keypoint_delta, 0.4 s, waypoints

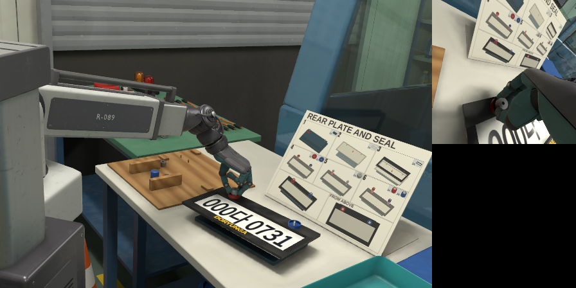R 95 566 1218, -2 100 1, 100 2 -3, 14, tips 14 34 121, 24 63 123, 5 65 123, -8 29 64, -17 31 57. Base. Camera 1444, 3 34 94, 100 -8 0

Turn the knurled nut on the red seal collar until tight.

R500500503524500515479500482t503512496i498492498m501490496r500500498l501500501 B500501500
